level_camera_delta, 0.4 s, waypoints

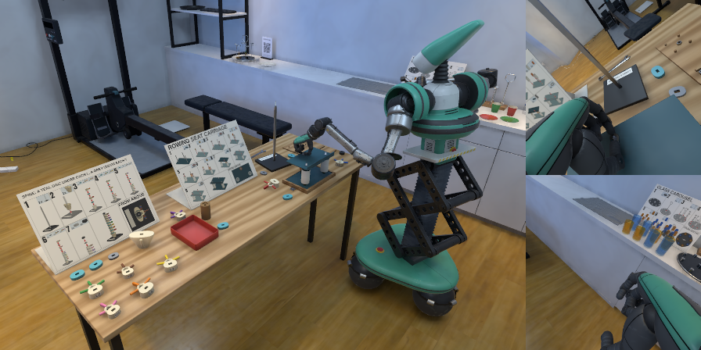R 884 770 2270, -32 94 13, 36 -1 93, 34, tips 16 13 110, 15 80 110, 6 44 74, -10 40 66, -21 39 60. L 204 820 1648, 2 100 -1, 81 -2 -59, 4, tips 18 -33 107, 18 -58 108, 7 -45 63, -11 -43 56, -22 -41 51. Base. Camera 940, 0 49 87, 100 -1 0

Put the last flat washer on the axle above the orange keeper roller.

R500500500500500500501t500500500i500500500m500500500r500500499l500500499 L500501500500500500504t500503500i500497500m500500500r500500500l500500500 B500500500
